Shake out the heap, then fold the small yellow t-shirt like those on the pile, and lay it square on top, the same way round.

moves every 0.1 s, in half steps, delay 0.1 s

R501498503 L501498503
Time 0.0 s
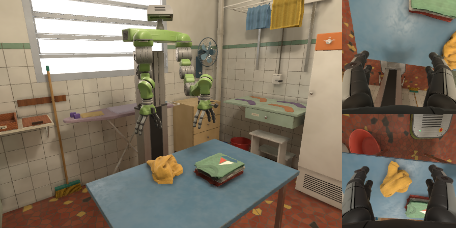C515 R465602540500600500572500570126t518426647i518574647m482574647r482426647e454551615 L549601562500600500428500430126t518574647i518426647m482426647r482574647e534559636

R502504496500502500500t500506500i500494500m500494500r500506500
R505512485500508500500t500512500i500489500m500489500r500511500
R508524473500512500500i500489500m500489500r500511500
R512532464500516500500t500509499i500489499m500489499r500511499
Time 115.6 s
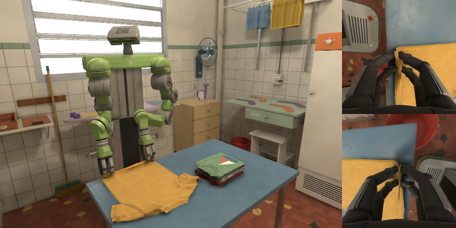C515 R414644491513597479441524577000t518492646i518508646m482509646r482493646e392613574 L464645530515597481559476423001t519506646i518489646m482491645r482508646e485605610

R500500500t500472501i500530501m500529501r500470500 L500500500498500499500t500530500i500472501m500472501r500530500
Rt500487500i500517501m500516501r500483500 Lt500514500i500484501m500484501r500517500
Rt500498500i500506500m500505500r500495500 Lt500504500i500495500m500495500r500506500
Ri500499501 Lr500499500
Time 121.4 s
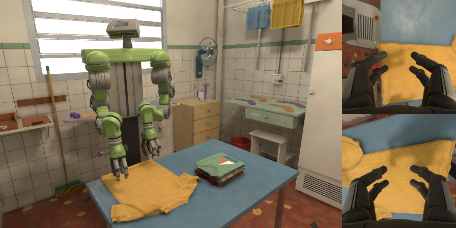C515 R436634473509599488452515587050t518467647i518533647m482533646r482467646e400597546 L469634525509599489567486427051t519533646i518467646m482467646r482533646e482593604

hold
Re498498499 Le501500503
hold
hold
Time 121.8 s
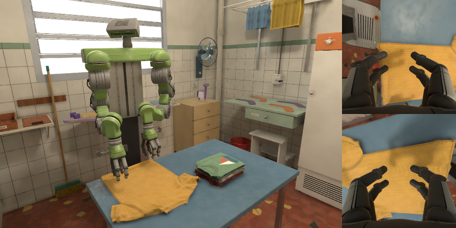C515 R436634473509599488452515587050t518467647i518533647m482533646r482467646e400597546 L469634525509599489567486427051t519533646i518467646m482467646r482533646e482592604

hold
hold
R499498502
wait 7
L501500503
hold
hold
hold
R507498510500508500500 L506498496500490500500
R516498518502516501500 L516496489499480502500
R525496527504522500500 L525494483499472502500
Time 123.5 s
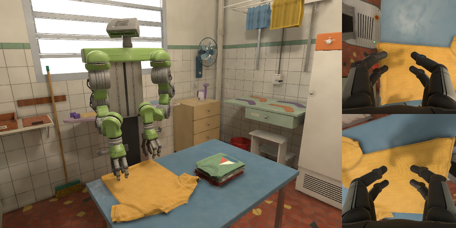C515 R437634474508599488457514589050t518467647i518533647m482533646r482467646e400596547 L470634524509599490572486432051t519533646i518467646m482467646r482533646e482592603

R531496533504526500500 L529494478498466504500
R534496537504528500500 L531494474500462504500
R532498536504530500500 L531494474500462504500
R530498535507530499500 L533494475499462502500
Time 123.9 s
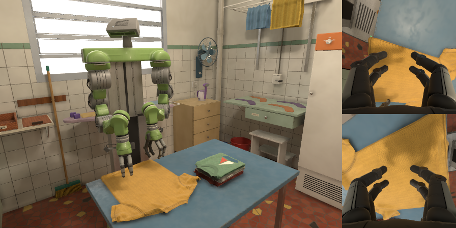C515 R444633481506599490476511596050t518467647i518533647m482533646r482467646e400594549 L476633519508599492587489453051t519533646i518467646m482467646r482533646e481590598

R530498535507530499500 L532494477499462502500
R532498536504530500500 L532494477499462502500
R530498537504530500500 L530494476499464502500
R530498537505530498500 L530494476498464504500
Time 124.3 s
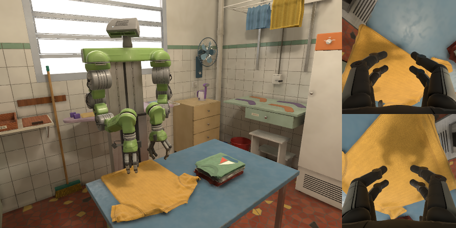C515 R450633488504600492497508600050t518467647i518533647m482533646r482467646e400591549 L483632514509599495597490478051t519533646i518467646m482467646r482533646e481588592

R530498537505530498500 L530492476498462504500
R530498537506530501500 L532494477499462502500
R530500537506530501500 L532494477499462502500
R528500536504530500500 L532494477498462504500
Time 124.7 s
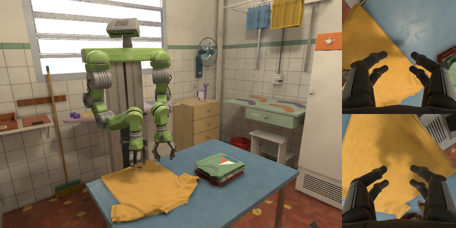C515 R457633496502600496519504598050t518467647i518533647m482533646r482467646e401589550 L490631508507600497600493505051t519533646i518467646m482467646r482533646e482586586

R527500538503530499500 L530492476498462504500
R526498540503530499500 L530492476499464502500
R525500542503530499500 L530494476501464503500
R523500541502530501500 L530494476500462504500
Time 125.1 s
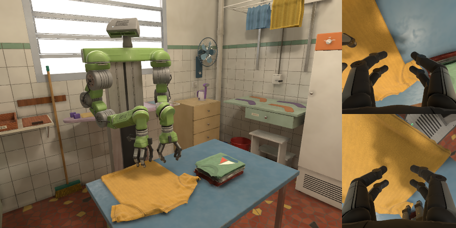C515 R462633503502600496540502592050t518467647i518533647m482533646r482467646e401586551 L496630503506600499595495531051t519533646i518467646m482467646r482533646e484583579

R521502542502528501500 L533494475498462504500
R523500543503530499500e501498503 L533494475499462502500
R522502545504530500500e504504502 L530494476499462502500
R519502546504530500500e504504502 L530492476498462504500
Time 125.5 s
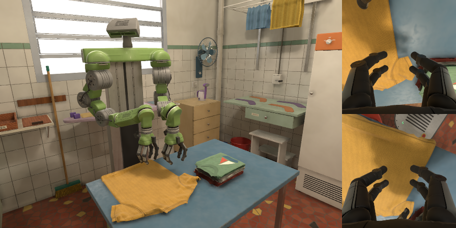C515 R467634512501600498558501581050t518467647i518533647m482533646r482467646e401586551 L503629498503600500583497556051t519533646i518467646m482467646r482533646e487579573

R519504546502530501500 L530494476498464504500
R519504546502530501500 L532494477499464502500
R517502545503528499500e504502502 L529494478499464502500
R514502537503524499500e504504502 L526494481499470502500
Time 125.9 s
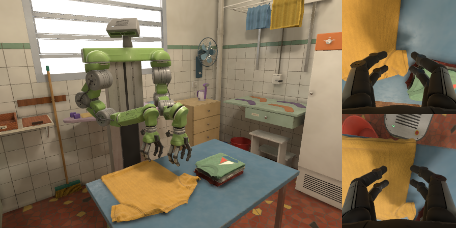C515 R471635521500600499574501567050t518467647i518533647m482533646r482467646e401585552 L510628493501600500565499576051t519533646i518467646m482467646r482533646e491576567

R509502528503518499500e504502500 L517496486499478502500
R504498515502510501500e503498499 L510496493499488502500
L502498501
L498498504498500499500
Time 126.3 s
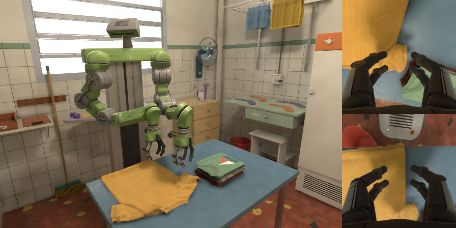C515 R472635525500600500580500560050t518467647i518533647m482533646r482467646e401586552 L512627491499600500557500582051t519533646i518467646m482467646r482533646e492575564

R499500502
hold
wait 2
L500498500
L498498499
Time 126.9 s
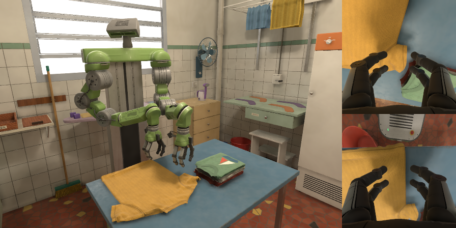C515 R472635525500600500580500560050t518467647i518533647m482533646r482467646e402586552 L512627491500600500557500582051t519533646i518467646m482467646r482533646e492575565

hold
hold
hold
R498504505 L502506505500496500500t500496500i500504500m500504500r500496500
R499510508497498501500 L505514509497492501500t500492498i500511498m500511498r500489498
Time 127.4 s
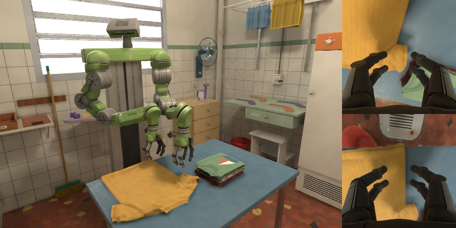C515 R472635525500600500580500560050t518467647i518533647m482533646r482467646e401586552 L512627490500600500557500582051t519533646i518467646m482467646r482533646e492575565

R499518513497496503500 L508524512497488501500t500498500i500502500m500502500r500499500
R501520513497496503500 L508530512497486501500t500496499i500506499m500506499r500495499
R499522513497496503500 L505534509497488503500t500501501i500498501m500498501r500502501
R498522510497498503500 L502536505497490501500
